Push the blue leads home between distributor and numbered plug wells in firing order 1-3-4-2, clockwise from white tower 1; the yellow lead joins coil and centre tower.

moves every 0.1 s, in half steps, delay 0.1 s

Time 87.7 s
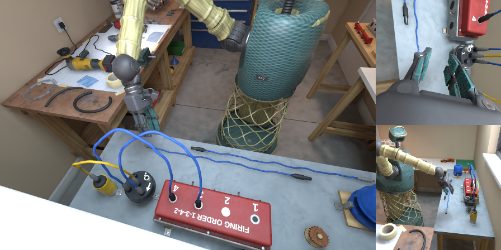C551 R452628350518588457453469417040e461533485

R451540527530484521500
R448562526530486519500
R451582522529488517500
R459598516529488517500e507518420
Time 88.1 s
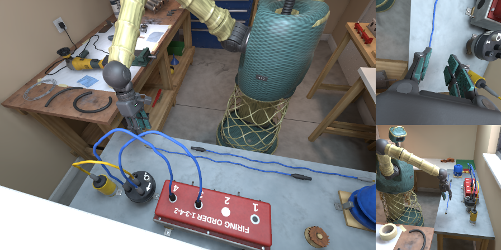C551 R440637356509597479467483407040e464532475

R474592511525490514500e506524423
R487574505519492511500e508520436
R494544501512496505500
R498520501
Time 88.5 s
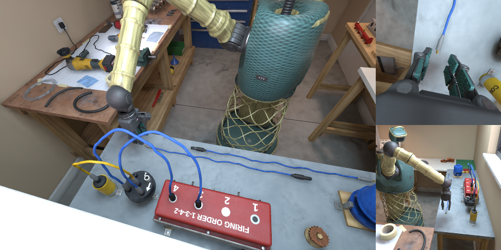C551 R433656359501600497475498403040e465537460

R501504502501500502500
hold
hold
hold
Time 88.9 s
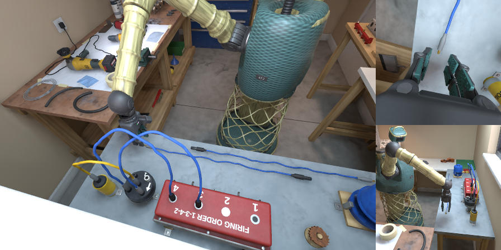C551 R433658359499600500476500403040e465538457

R512510496500502500500
R526520494
R541532488500504500500
R549538486500506500500
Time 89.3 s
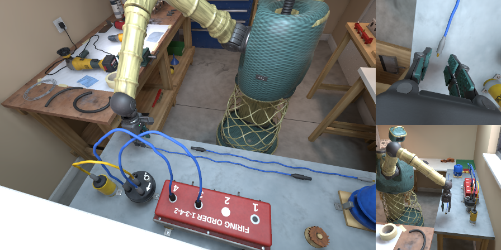C551 R436660358499600500475500403040e466538455

R539542489500506500500e510506470
R525540492e502512477
R512532496e499512485
R504520500e498508492
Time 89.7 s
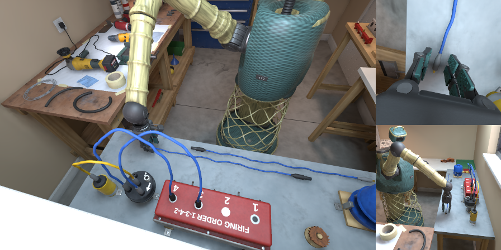C551 R444669356499600500471500404040e468539449

R503508501e497504499
Re498500501
hold
R500498500501500502460
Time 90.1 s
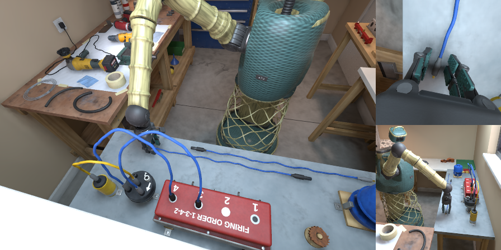C551 R444672356499600500471500404040e468540448

hold
R502498499500500500500
hold
R500500500
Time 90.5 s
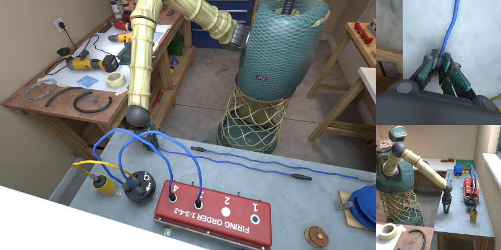C551 R444672356499600500471500404013e468540447

hold
hold
R502478499496506497500
R501454497490512494500
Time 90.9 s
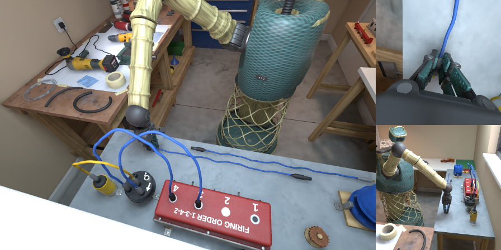C551 R444672356499600500471500404013e468540447

R503444496484520490500e483486555
R502448495482524487500
R499458489479526486500
R499464489479526486500
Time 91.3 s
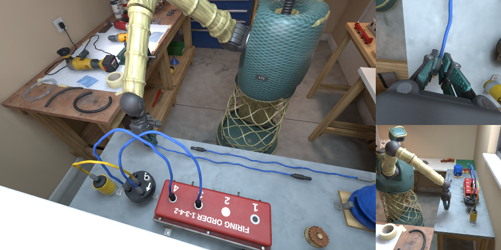C551 R444660354507599485454490412013e465536460

R502466490478526487500
R502466490478526487500
R499466489476526488500
R499466489476526488500
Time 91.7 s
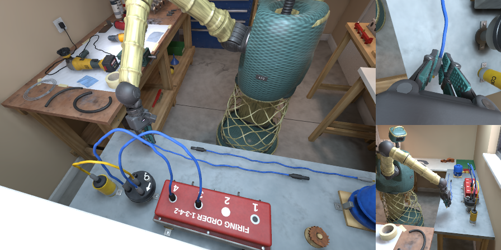C551 R444652352512594467436481425013e462535471

R501466488476526488500e482504554
R501466488476524488500
R501466488474524488500
R498466487474524488500
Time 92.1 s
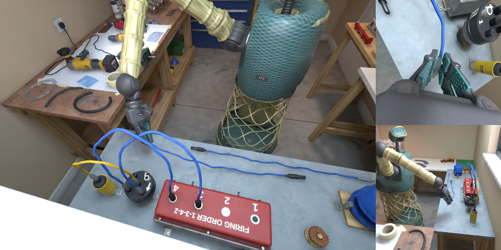C551 R444646350512586451423476440013e459536479

R500466487472522489500
R500470487472520489500
R500472487471520488500
R498470483470520488500
